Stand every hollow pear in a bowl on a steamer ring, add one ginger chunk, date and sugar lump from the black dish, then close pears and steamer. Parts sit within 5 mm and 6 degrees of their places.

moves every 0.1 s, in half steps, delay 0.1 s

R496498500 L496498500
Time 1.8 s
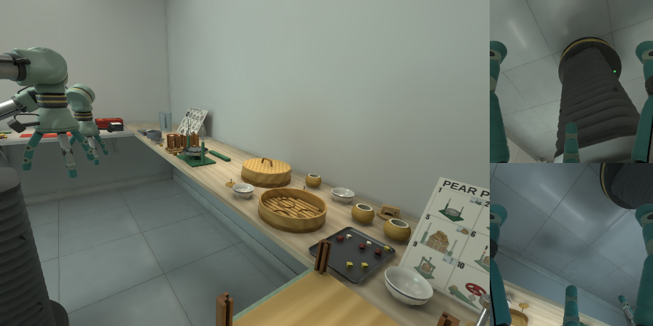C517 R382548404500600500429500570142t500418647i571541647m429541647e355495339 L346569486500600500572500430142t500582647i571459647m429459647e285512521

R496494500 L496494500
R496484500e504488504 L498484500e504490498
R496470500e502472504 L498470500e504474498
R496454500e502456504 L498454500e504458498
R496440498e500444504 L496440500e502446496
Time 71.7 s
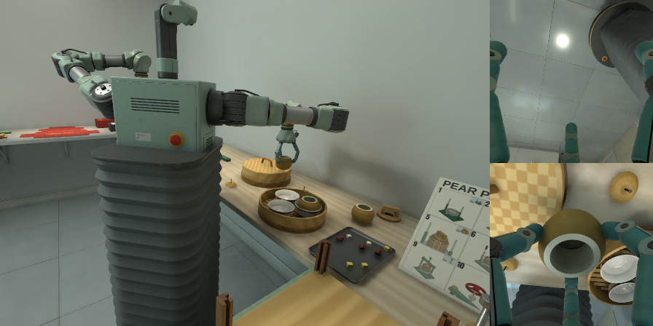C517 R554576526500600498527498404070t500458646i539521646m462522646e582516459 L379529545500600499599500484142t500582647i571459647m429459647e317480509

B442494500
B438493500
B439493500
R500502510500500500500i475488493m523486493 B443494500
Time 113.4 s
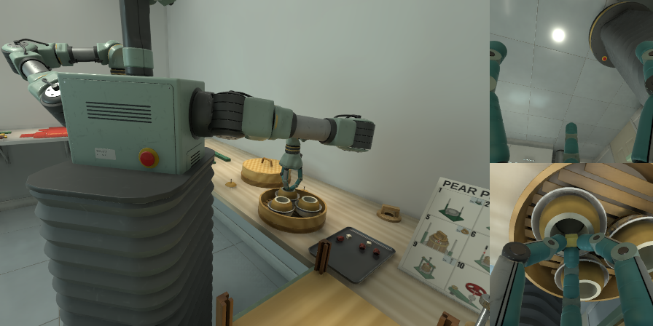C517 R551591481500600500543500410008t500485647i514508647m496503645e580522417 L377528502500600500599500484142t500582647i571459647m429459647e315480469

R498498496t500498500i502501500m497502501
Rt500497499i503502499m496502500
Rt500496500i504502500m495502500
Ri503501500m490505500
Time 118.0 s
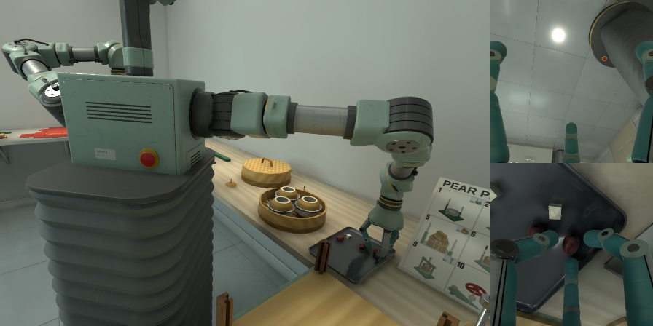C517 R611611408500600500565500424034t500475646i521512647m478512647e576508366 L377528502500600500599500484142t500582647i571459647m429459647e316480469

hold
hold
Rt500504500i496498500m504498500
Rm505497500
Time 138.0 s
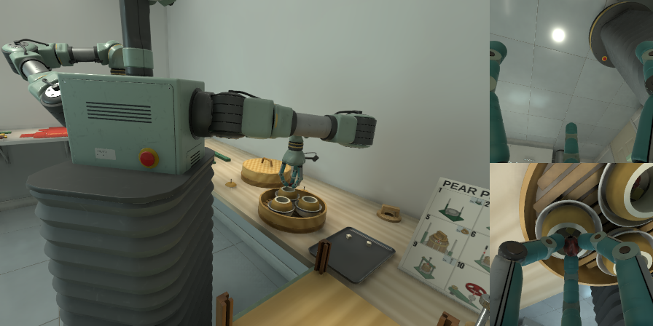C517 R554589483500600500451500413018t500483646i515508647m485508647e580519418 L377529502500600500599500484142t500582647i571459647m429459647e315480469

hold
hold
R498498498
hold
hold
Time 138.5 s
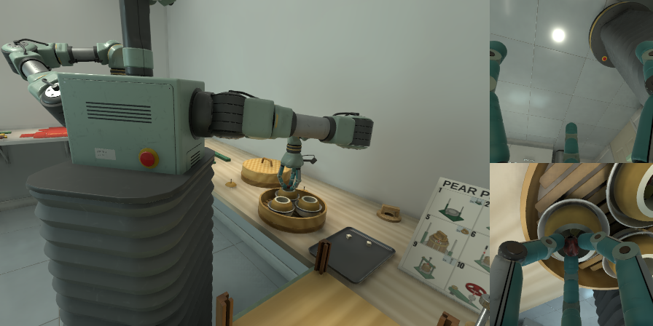C517 R553591484500600500451500413018t500483646i515508647m485508647e579520419 L377528502500600500599500484142t500582647i571459647m429459647e315480469

Rt500501499i499499499m501499499
Rt500501500i499500500m501500500
Rt500498500i501501500m499501500
Rt500497500i503501500m497502500
Rt500496500i504502500m496502500
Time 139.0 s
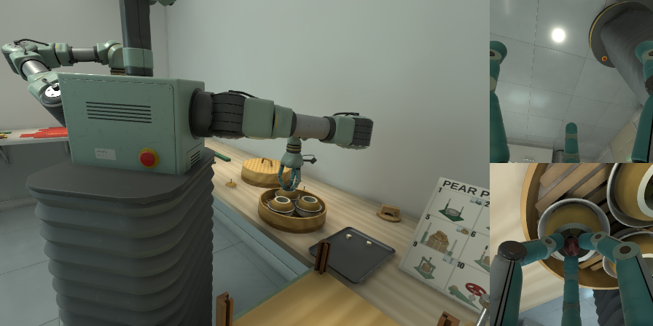C517 R553590484500600500451500413021t500481646i516509647m484509647e579520419 L377528502500600500599500484142t500582647i571459647m429459647e315480469

Rt500497500i504502500m496502500
Rt500498500
hold
Rt500499500
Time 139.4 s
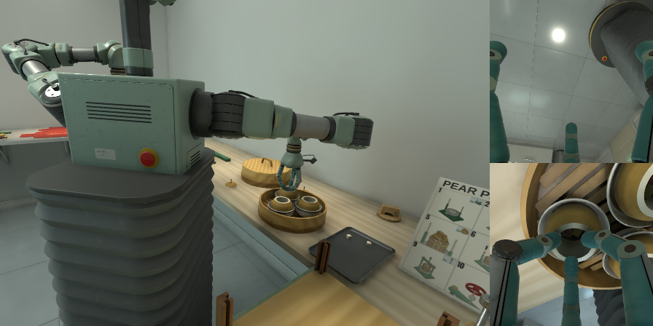C517 R553590484500600500451500413029t500478646i520511647m480511647e579520419 L377528502500600500599500484142t500582647i571459647m429459647e315480469

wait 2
R500494498
R502486496
R511476483
R527464467i498499499m502499499
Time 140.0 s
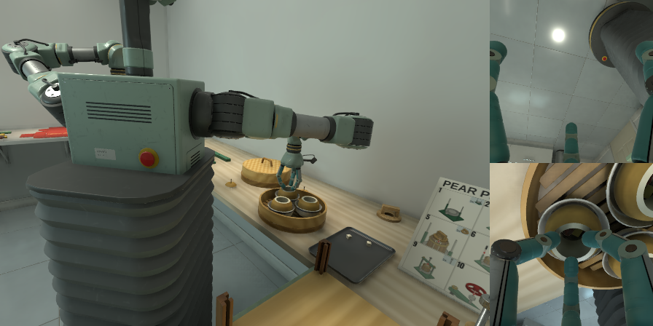C517 R553590484500600500451500413030t500477646i520511647m480511647e580520418 L377528502500600500599500484142t500582647i571459647m429459647e315480469

R550460442t500501500i499500500m501500500
R569460419
R584470402
R591480392
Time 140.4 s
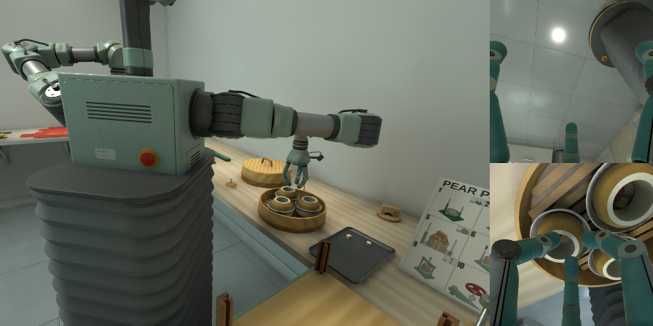C517 R561584475500600500451500413028t500478646i519511647m481511647e582516405 L377528502500600500599500484142t500582647i571459647m429459647e315480469

R595490388
R597494388500500498500
R597496388
R597496386
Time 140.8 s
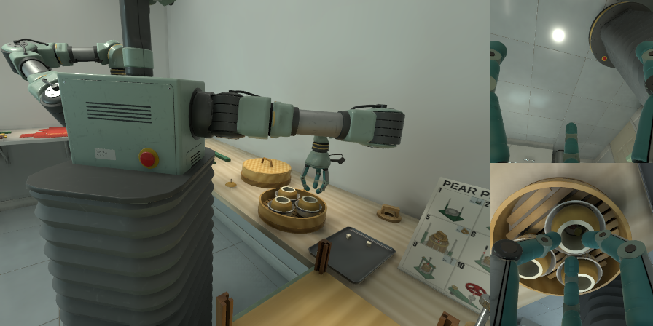C517 R578583456500600501451500413028t500478646i519511647m481511647e581511386 L377528502500600500599500484142t500582647i571459647m429459647e316480469

R597496386
R597498386e478476411
R597504386e479484425
R595512388
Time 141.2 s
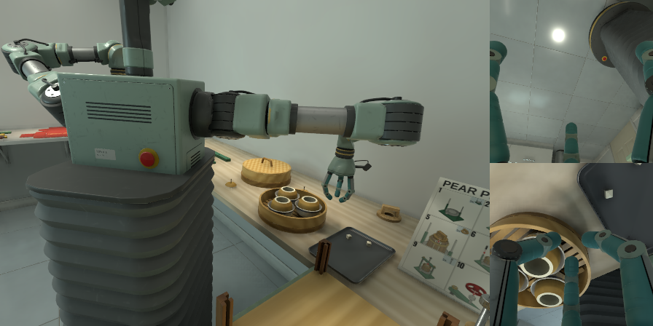C517 R592583441500600500451500413028t500478646i519511647m481511647e578507372 L377528502500600500599500484142t500582647i571459647m429459647e316480469

R591530392
R584550400
R567568421
R546574444
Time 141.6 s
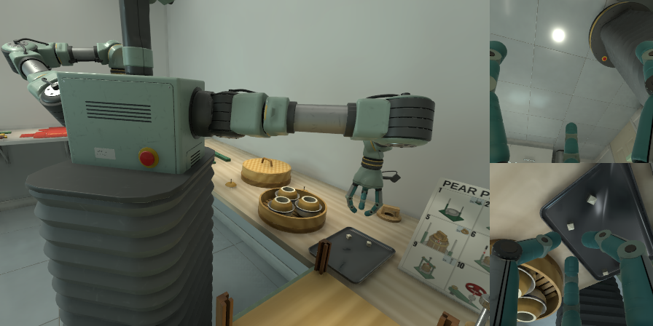C517 R607590423500600500451500413028t500478646i519511647m481511647e576506365 L377528502500600500599500484142t500582647i571459647m429459647e316480469

R525562467
R511546483
hold
R498510498
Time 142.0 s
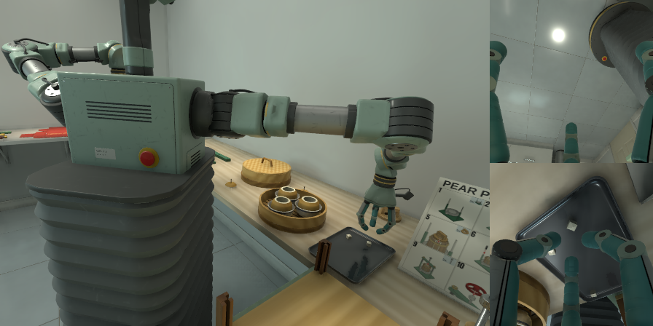C517 R611599419500600500451500413028t500478646i519511647m481511647e576507366 L377528502500600500599500484142t500582647i571459647m429459647e316480469

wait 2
R498498498
hold
R498498498
R498506498
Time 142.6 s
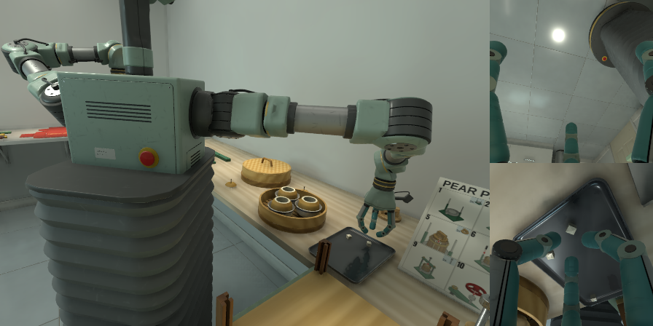C517 R611599419500600500451500413028t500478646i519511647m481511647e576507367 L377528502500600500599500484142t500582647i571459647m429459647e316480469

R498516498
R498532498
R498546500
R498550498e511520526
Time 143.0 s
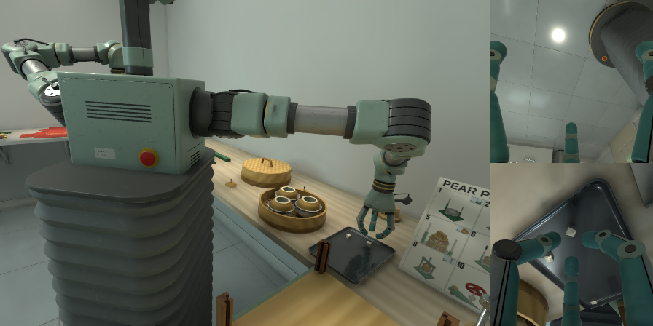C517 R611603419500600500451500413028t500478646i519511647m481511647e577508369 L377528502500600500599500484142t500582647i571459647m429459647e316480469

R498546500e511520526
R498534500500502500500
R498522498
hold
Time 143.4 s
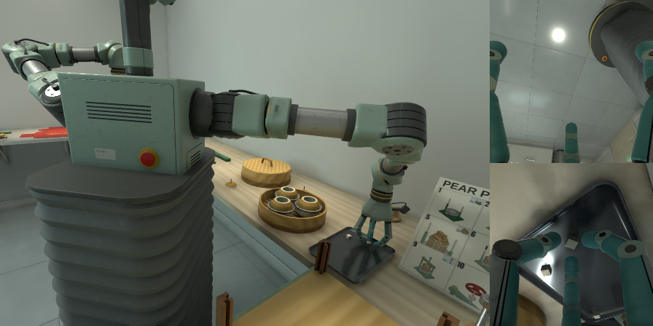C517 R611610419500600500451500413028t500478646i519511647m481511647e578510372 L377528502500600500599500484142t500582647i571459647m429459647e316480469

R498504498500500500500
hold
Rt500504500i496498500m504497500
Ri495497500m505497500
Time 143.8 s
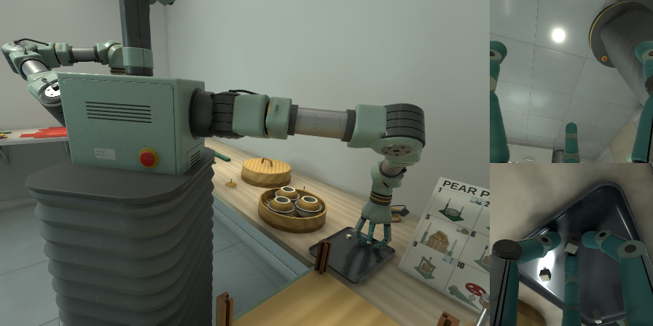C517 R611611419500600500451500413026t500479646i518511647m482511647e578511372 L377528502500600500599500484142t500582647i571459647m429459647e316480469

Rt500505500i495497500m505497500
Rt500505500i495497499m505497499
Rt500505500i495497500m505497500
Rt500505500i495497500m505497500
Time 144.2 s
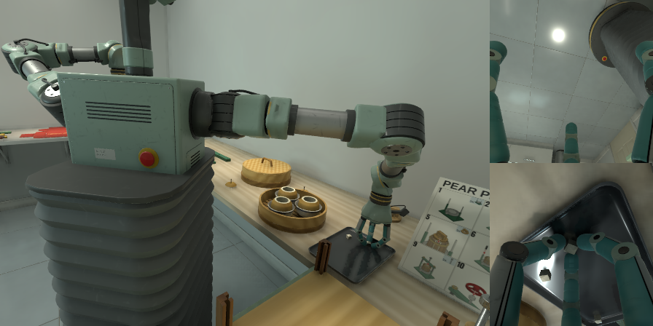C517 R611611419500600500451500413013t500486647i512507647m488507647e578511372 L377528502500600500599500484142t500582647i571459647m429459647e316480469

Rt500501500i499500500m501500500
R498498498t500502498i496498497m504498497
Rt500502498
Rm503498498
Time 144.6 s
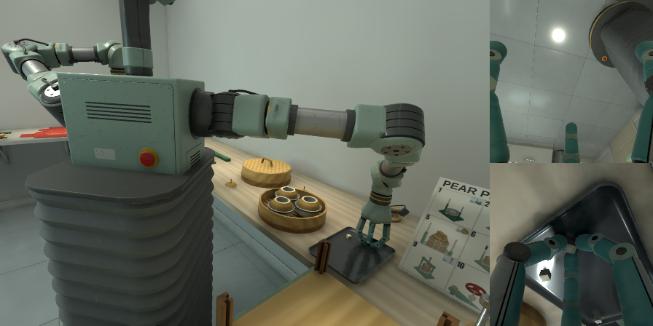C517 R611611419500600500451500413012t500486646i512507646m488507646e578511372 L377528502500600500599500484142t500582647i571459647m429459647e316480469

hold
Ri497498499
hold
hold
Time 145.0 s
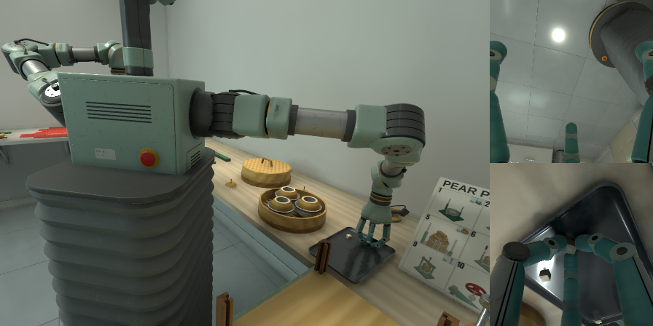C517 R611611419500600500451500413012t500486646i512507647m488507646e578511372 L377528502500600500599500484142t500582647i571459647m429459647e316480469

hold
R498486498
R498470498
R496440500
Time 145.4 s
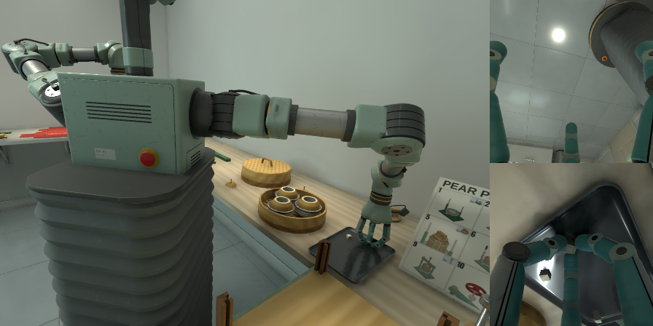C517 R611610419500600500451500413012t500486646i512507647m488507646e578510372 L377528502500600500599500484142t500582647i571459647m429459647e316480469

R492412504
R481386517500504500500
R465374530500506500500e489480470
R444382550500510500500
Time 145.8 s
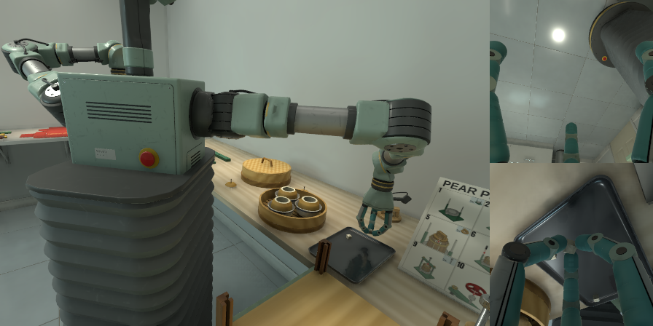C517 R609595421500600500450500414012t500486646i512507647m488507646e576506366 L377528502500600500599500484142t500582647i571459647m429459647e316480469

R427402567500512500500
R413434580500514500500
R406462586498516500500
R404482590500516500500
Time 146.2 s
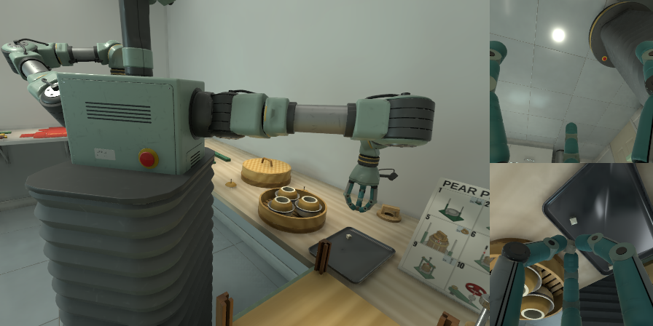C517 R597583433500600500444500417012t500486646i512507647m488507646e577506368 L377528502500600500599500484142t500582647i571459647m429459647e316480469

R402492590500516500500
R402496590500516500500
R402498590500516500500
R406508588500516500500
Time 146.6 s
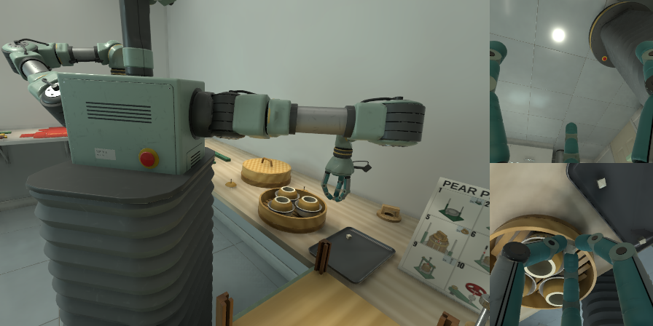C517 R582582447501600500437500423012t500486646i512507647m488507646e580508379 L377528502500600500599500484142t500582647i571459647m429459647e316480469

R411522582500516502500
R427534565502512502500
R444540548502510502500
R465534530502506500500
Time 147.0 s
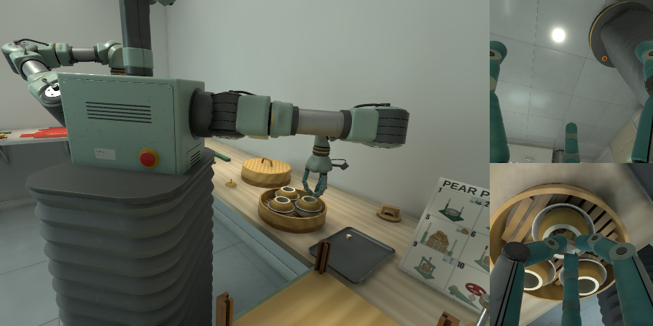C517 R570587459500600500431500427012t500486646i512507647m488507646e582513391 L377528502500600500599500484142t500582647i571459647m429459647e316480469

R481524515
hold
R496506498
hold
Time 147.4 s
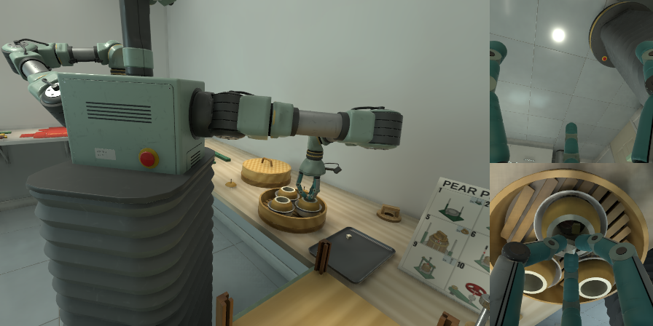C517 R568590461500600500430500429012t500486646i512507647m488507646e582514394 L377528502500600500599500484142t500582647i571459647m429459647e316480469

hold
hold
hold
Rt500501500i498499499m502500500
Rt500500501i499500500m501500500
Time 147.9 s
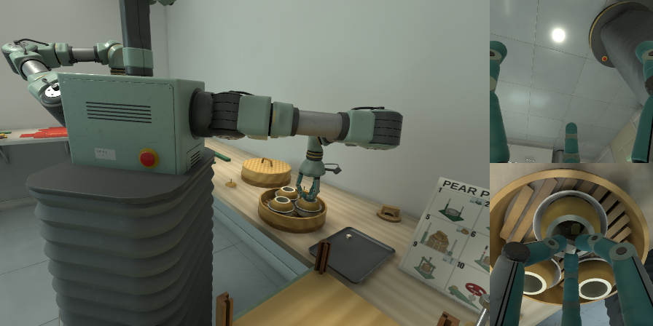C517 R568591461500600500430500428012t500486646i512507647m488507646e582514394 L377528502500600500599500484142t500582647i571459647m429459647e316480469

Rt500498500i501501500m499501500
Rt500497500i503502500m497501500
Rt500496499i503502499m497502499
Rt500498500i503502500m497502500
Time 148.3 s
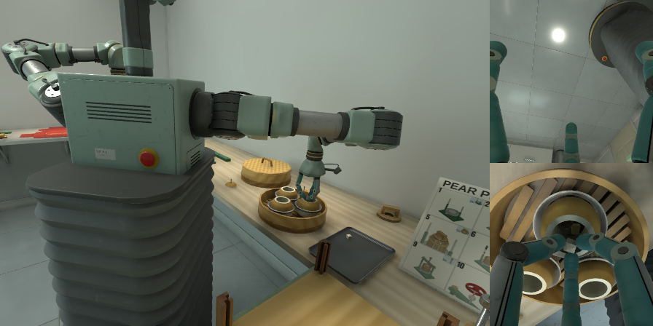C517 R568591461500600500430500428017t500482646i514508646m486508646e582514394 L377528502500600500599500484142t500582647i571459647m429459647e316480469

Rt500499500
Rt500499500m498501500
hold
hold
hold
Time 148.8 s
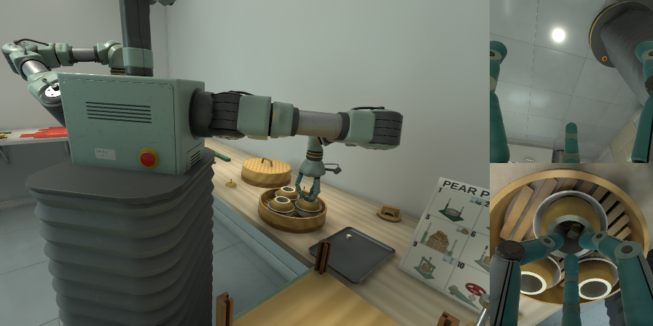C517 R568591461500600500430500428022t500481646i516509647m483510646e582514394 L377528502500600500599500484142t500582647i571459647m429459647e316480469

R500486498
R504472494t500497500i503502500m498501500
R515456481
R529450465
R548458442
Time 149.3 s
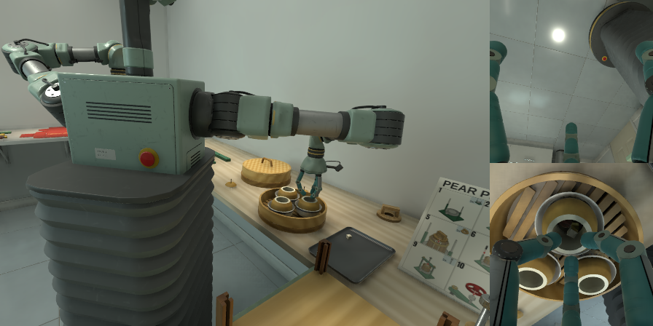C517 R570586459500600500430500428027t500478646i519511647m482510646e582512391 L377528502500600500599500484142t500582647i571459647m429459647e316480469

R565472425
R578486411e486480417
R586496404e482482415
R588512402e481486423
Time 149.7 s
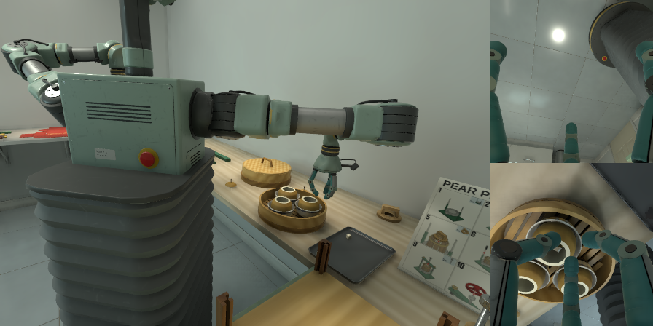C517 R582583445500600500430500428028t500478646i519511647m481511646e580508378 L377528502500600500599500484142t500582647i571459647m429459647e316480469

R586532402e481488435
R578560411e486494455
R567582423e493502476
R548580444
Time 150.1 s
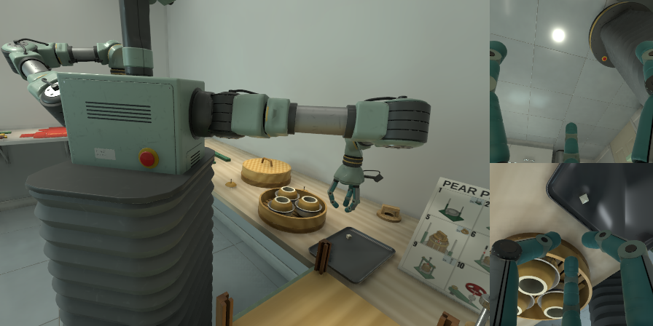C517 R594590433500600500430500428028t500478646i519511647m481511646e577507369 L377528502500600500599500484142t500582647i571459647m429459647e316480469

R531564465
R515538481500502498500
hold
hold
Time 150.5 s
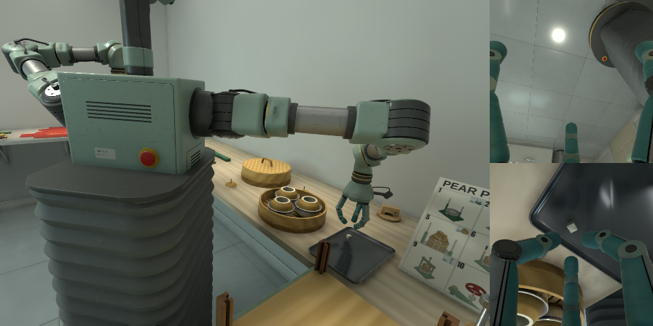C517 R598599429500600500430500429028t500478646i519511647m481511646e577508369 L377528502500600500599500484142t500582647i571459647m429459647e316480469

hold
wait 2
R498506498
R498516498
R498534498
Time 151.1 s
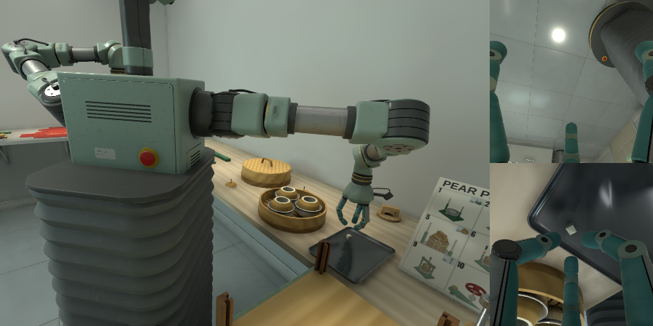C517 R598600428500600500430500429028t500478646i519511647m481511646e577508369 L377528502500600500599500484142t500582647i571459647m429459647e316480469

R498546498
R496552498
R498546498
R498534498
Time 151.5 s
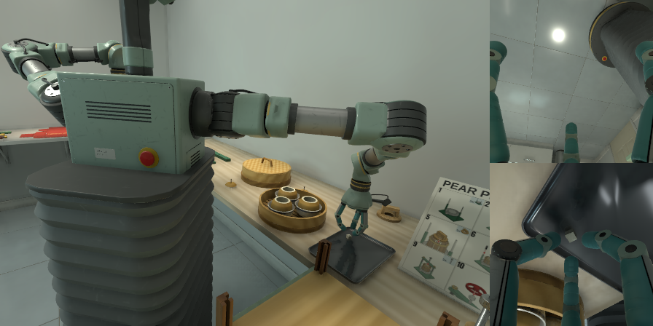C517 R598607428500600500430500429028t500478646i519511647m481511646e578509373 L377528502500600500599500484142t500582647i571459647m429459647e316480469

R498522498500500500500
R498512498
hold
hold
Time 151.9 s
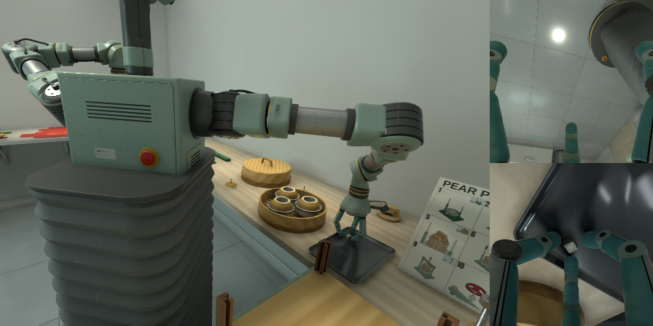C517 R598611428500600500430500429028t500478646i519511647m481511646e579510375 L377528502500600500599500484142t500582647i571459647m429459647e316480469

Rt500503500i496498500m503498500
Rt500504500i496497500m504498500
Rt500504500i496497500
Rt500504500i496497500m504498500
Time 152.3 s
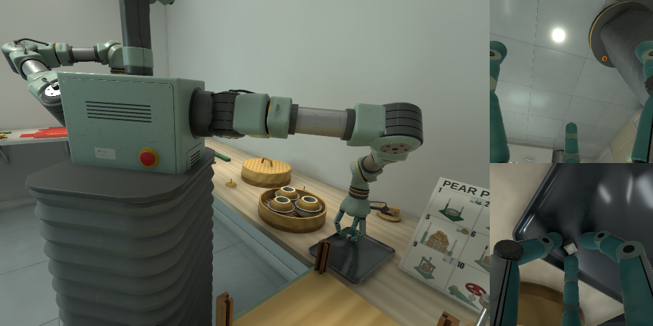C517 R598611428500600500430500429021t500481646i516509647m484509646e579510375 L377528502500600500599500484142t500582647i571459647m429459647e316480469

Rt500504500i495498500m504498500
Rt500504500i495498500m504498500
Rt500504500i495498500m504498500
Rt500501500i499499500m501499500
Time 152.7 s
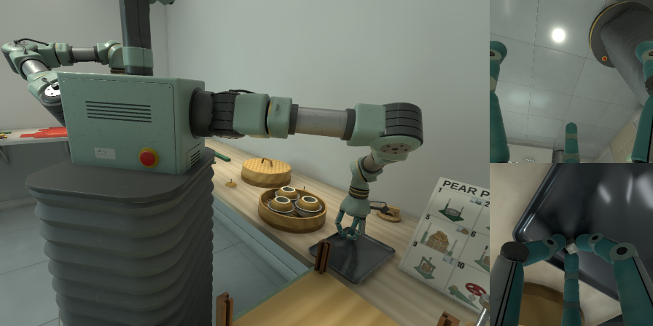C517 R598611428500600500430500429013t500485647i512507647m487508647e579510375 L377528502500600500599500484142t500582647i571459647m429459647e316480469

Rt500502499i496498498m504497498
hold
hold
Ri497498498m503498498
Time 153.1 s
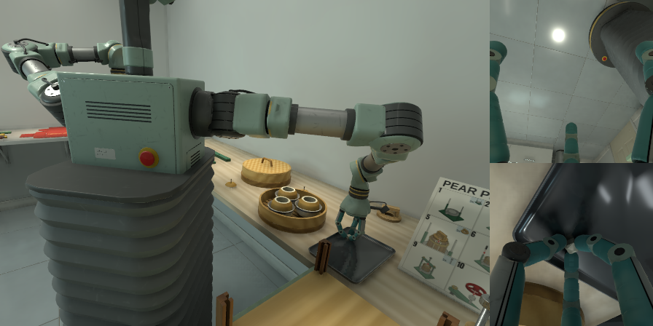C517 R598611428500600500430500429012t500485647i511506647m488507647e579510375 L377528502500600500599500484142t500582647i571459647m429459647e316480469

hold
hold
R498486498
R498470498
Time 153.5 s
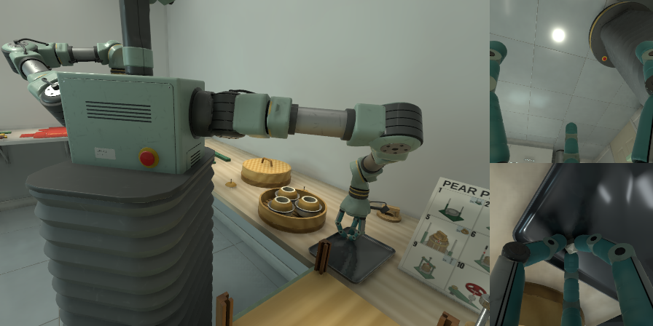C517 R598611428500600500430500429012t500485647i511506647m488507647e579510375 L377528502500600500599500484142t500582647i571459647m429459647e316480469

R496440500
R490412502e488488462
R474388511
R455374520
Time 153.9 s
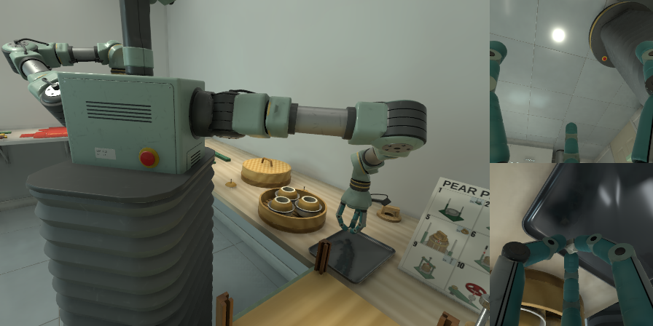C517 R597600429500600500430500429012t500485647i511506647m488507647e577508369 L377528502500600500599500484142t500582647i571459647m429459647e316480469

R427382533
R402402546
R384434555
R377462561498498500500
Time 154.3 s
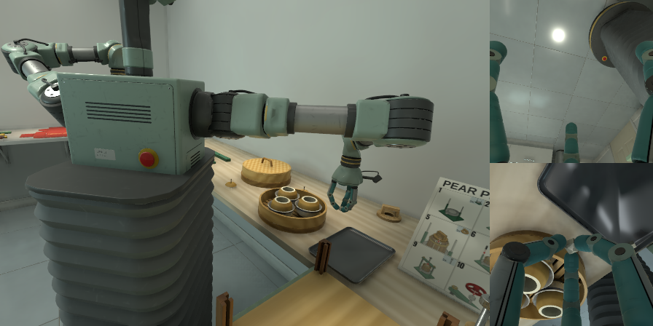C517 R581583437500600500430500429012t500485647i511506647m488507647e577506368 L377528502500600500599500484142t500582647i571459647m429459647e316480469

R373482562
R373492562
R371496562
R371500562
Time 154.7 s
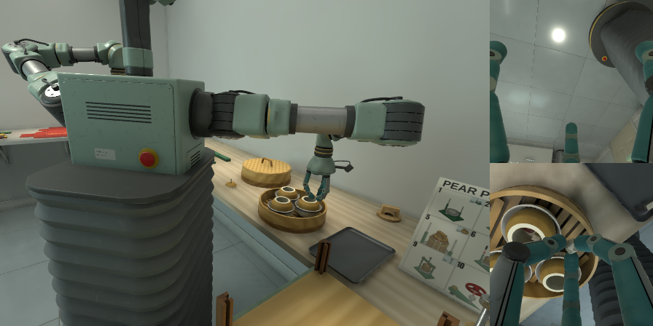C517 R564582446501600499430500428012t500485647i511506647m488507647e580509379 L377528502500600500599500484142t500582647i571459647m429459647e316480469

R374510559
R382522555
R402534546
R425540533502500502500e500528586
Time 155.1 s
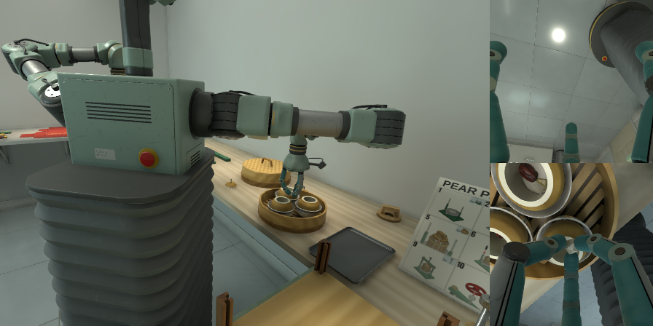C517 R546585455501600499430500428012t500485647i511506647m488507647e582514396 L377528502500600500599500484142t500582647i571459647m429459647e316480469

R453536520t500503498i498499499
R476524509
R490512502
hold
